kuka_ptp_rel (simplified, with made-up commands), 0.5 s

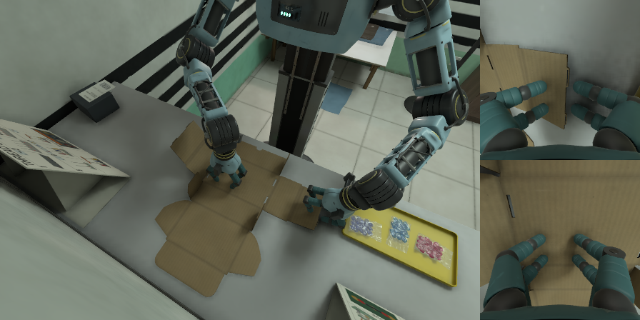R joints 47 11 -63 72 46 -90 -41, 488 -41 17, 0 0 -100, -3 100 0, 40, tips 19 -29 131, 19 27 131, -19 27 131, -19 -28 131. L joints 17 42 -28 90 65 -80 -71, 451 242 2, 1 -38 -93, -1 93 -38, 31, tips 19 23 109, 19 -24 109, -19 -24 109, -19 23 109. Torso joints 792. Base. Camera 792 179 653, -50 -28 -82, -48 88 -1

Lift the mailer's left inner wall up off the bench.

R: PTP_REL {A1 0.13, A2 -0.15, A3 0.04, A4 -0.37, A5 0.07, A6 0.03, A7 -0.18}
R: GRIP(40.2)
L: PTP_REL {A1 0.77, A2 -0.90, A3 -0.72, A4 1.11, A5 -0.81, A6 -0.74, A7 2.00}
